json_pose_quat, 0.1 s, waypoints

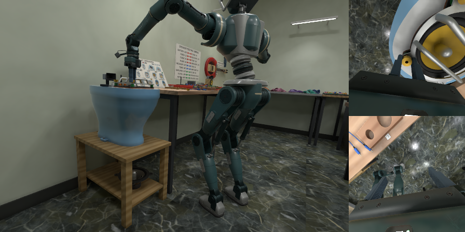R 347 -297 1023, -1 0 -100, 0 -100 0, 110. L 203 628 854, 0 0 -100, 74 -67 0, 24. Base. Camera -795 940 846, 84 -51 -18, -51 -86 5
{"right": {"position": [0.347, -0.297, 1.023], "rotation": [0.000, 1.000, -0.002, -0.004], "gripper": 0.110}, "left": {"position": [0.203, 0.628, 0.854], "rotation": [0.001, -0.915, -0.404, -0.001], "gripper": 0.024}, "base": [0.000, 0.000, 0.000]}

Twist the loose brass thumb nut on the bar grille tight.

{"right": {"position": [0.347, -0.297, 1.024], "rotation": [0.000, 1.000, -0.001, -0.004]}, "left": {"position": [0.202, 0.628, 0.854], "rotation": [-0.002, -0.999, 0.036, 0.002], "gripper": 0.000}}
